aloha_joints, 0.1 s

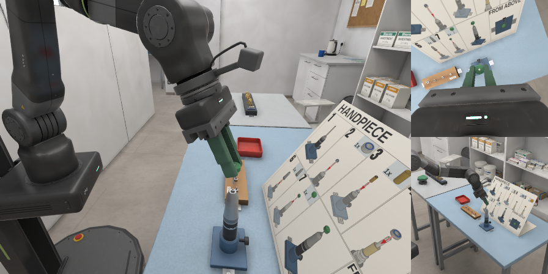R joints 31 34 68 1 52 -1, 572 -386 1057, 37 -21 -90, -51 -86 0, 20. Torso joints 425. Camera 486 -665 1254, 13 88 -45, 99 -15 0
[0.546, 0.600, 1.195, 0.009, 0.906, -0.015, 0.18, 0.425]

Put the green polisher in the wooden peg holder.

[0.502, 0.570, 1.192, 0.003, 0.940, 0.000, 0.00, 0.425]
